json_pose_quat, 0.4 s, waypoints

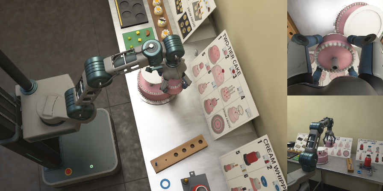R 633 -60 1059, 0 0 -100, 71 70 0, 97, tips 0 -58 157, 56 0 157, 0 59 157, -59 0 157. Base. Camera 471 -631 2286, 2 40 -92, 97 -21 -7
{"arm": {"position": [0.633, -0.060, 1.059], "rotation": [0.000, 0.385, 0.923, 0.000], "gripper": 0.097, "thumb": [0.000, -0.058, 0.157], "index": [0.056, 0.000, 0.157], "middle": [0.000, 0.059, 0.157], "ring": [-0.059, 0.000, 0.157]}, "base": [0.000, 0.000, 0.000]}

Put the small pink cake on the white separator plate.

{"arm": {"position": [0.591, 0.022, 1.065], "rotation": [-0.001, 0.351, 0.936, 0.000], "gripper": 0.082, "thumb": [0.000, -0.054, 0.157], "index": [0.049, 0.000, 0.156], "middle": [0.000, 0.051, 0.157], "ring": [-0.052, 0.000, 0.157]}}
